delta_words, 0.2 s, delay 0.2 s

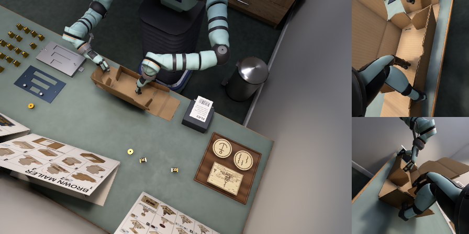R -274 977 603, 27 93 -24, 70 -36 -61, 32, tips 13 9 91, 13 70 91, 5 36 63. L -62 990 528, 32 93 16, 82 -36 45, 81, tips 13 6 103, 18 -88 105, 4 -88 105. Base. Camera 1022, 8 93 35, 100 -8 0

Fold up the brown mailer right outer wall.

R right 5 down 42 near 4 tipaway 7 tipleft 8 close 1t500501500i500500500m500500500 L right 1 down 13 tipaway 2 tipright 2t499499501i501498499m501476493 B500500500
